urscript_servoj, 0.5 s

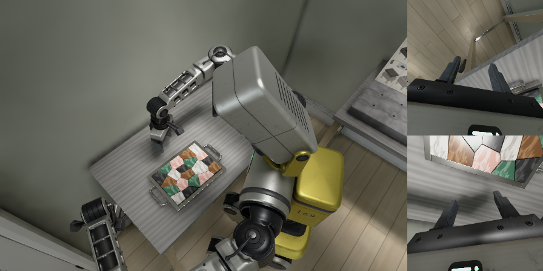R joints 97 28 -106 93 95 -77 -119, 463 -99 897, 0 0 -100, -4 100 0, 74. L joints 76 55 -81 97 -98 89 -120, 460 279 883, -1 0 -100, 32 -95 0, 59. Torso joints 388. Base. Camera 113 392 1766, 20 -54 -82, -94 -35 0
servoj([1.6859, 0.4832, -1.8441, 1.6237, 1.6645, -1.3444, -2.0695]) # right
rq_move(83) # right
servoj([1.3306, 0.9592, -1.4131, 1.6919, -1.7090, 1.5533, -2.0908]) # left
rq_move(119) # left
set_torso([0.388])
set_base([0.000, 0.000, 0.0000])

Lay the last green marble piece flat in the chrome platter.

servoj([1.7362, 0.5696, -1.8545, 1.5945, 1.7086, -1.3753, -2.1933]) # right
servoj([1.3289, 0.9591, -1.4141, 1.6916, -1.7105, 1.5514, -2.0907]) # left
set_torso([0.389])
